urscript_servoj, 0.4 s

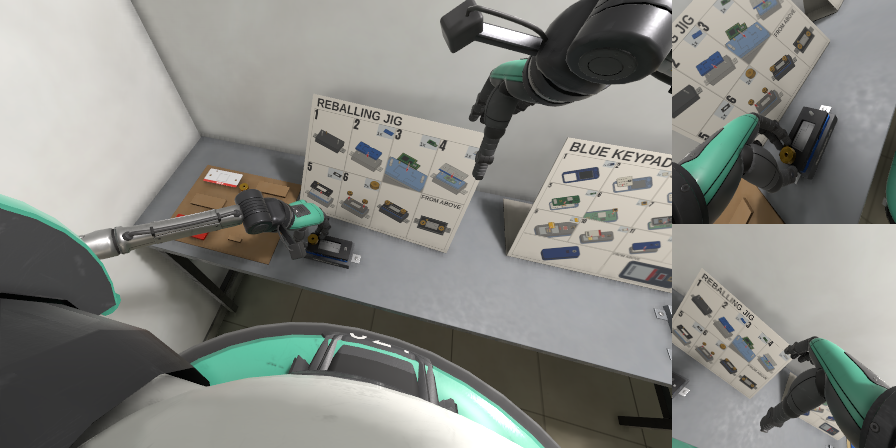R joints 76 48 -68 128 -127 95 -108, 419 -100 391, 0 0 -100, 100 0 0, 96, tips 15 -12 123, 21 106 124, 4 106 125, -13 107 122, -28 104 102. L joints 16 54 -55 107 33 -38 19, 381 160 56, -1 1 -100, -82 57 1, 33, tips 15 -23 124, 24 -70 125, 6 -71 125, -10 -41 66, -21 -39 60. Torso joints 440. Base. Camera 68 18 665, 51 13 -85, 25 -97 0
servoj([1.3286, 0.8424, -1.1922, 2.2420, -2.2099, 1.6530, -1.8828]) # right
rq_move(0) # right
set_thumb([0.015, -0.012, 0.123]) # right
set_index([0.021, 0.106, 0.124]) # right
set_middle([0.004, 0.106, 0.125]) # right
set_ring([-0.013, 0.107, 0.122]) # right
set_little([-0.028, 0.104, 0.102]) # right
servoj([0.2875, 0.9400, -0.9649, 1.8729, 0.5744, -0.6662, 0.3353]) # left
rq_move(167) # left
set_thumb([0.015, -0.023, 0.124]) # left
set_index([0.024, -0.070, 0.125]) # left
set_middle([0.006, -0.071, 0.125]) # left
set_ring([-0.010, -0.041, 0.066]) # left
set_little([-0.021, -0.039, 0.060]) # left
set_torso([0.440])
set_base([0.000, 0.000, 0.0000])

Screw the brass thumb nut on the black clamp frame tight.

servoj([1.3284, 0.8436, -1.1922, 2.2417, -2.2102, 1.6520, -1.8837]) # right
servoj([0.0109, 0.6088, -0.7226, 1.9327, -0.1387, -1.1931, 1.1282]) # left
set_thumb([0.015, -0.022, 0.124]) # left
set_index([0.023, -0.071, 0.125]) # left
set_ring([-0.010, -0.040, 0.065]) # left
set_base([0.000, 0.000, 0.0001])
